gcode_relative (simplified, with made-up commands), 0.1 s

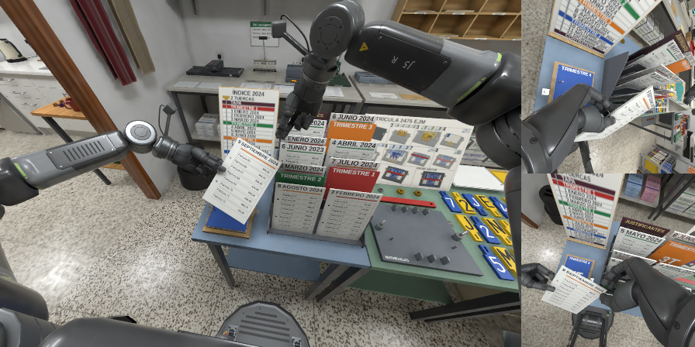R 467 17 355, -41 40 -82, 85 -16 -51, 14, tips 15 32 124, 23 61 126, 7 61 125, -10 40 63, -21 40 57. L 427 176 245, -33 -92 -19, -70 10 71, 0, tips 15 -40 125, 24 -55 125, 6 -53 126, -9 -40 58, -21 -40 53. Base. Head 8 45. Camera 74 14 600, 70 10 -71, 14 -99 0

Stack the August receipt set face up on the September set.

T1 G91 G1 X-2.1 Y-4.9 Z-7.1 A-1.7 B-3.8 C0.6 S14.2
T1 M100 (ring) 0.1 -0.3 1.2
T2 G91 G1 X2.7 Y5.8 Z-10.5 A-0.5 B3.6 C1.5 S0.0
T2 M100 (ring) -0.9 -0.7 -0.4
